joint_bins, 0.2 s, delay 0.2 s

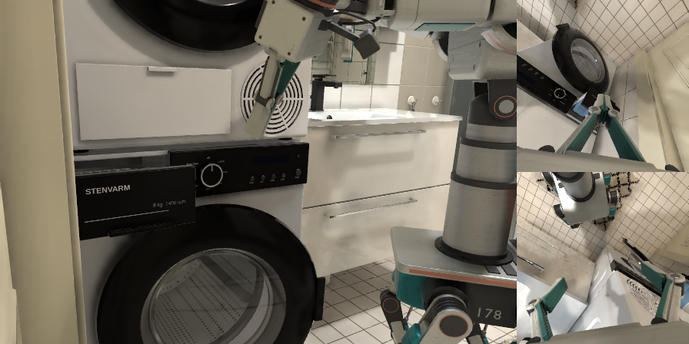R joints 113 3 -86 95 -108 114 -124, 414 63 1061, 0 0 -100, 0 100 0, 144. L joints 93 3 89 95 58 140 18, 511 610 946, 40 -26 -88, 26 95 -16, 0. Torso joints 259. Camera 369 1180 1014, 23 -95 -23, -97 -24 3

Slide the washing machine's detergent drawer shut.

128 128 128 128 128 128 128 255 111 140 143 100 163 126 126 0 128
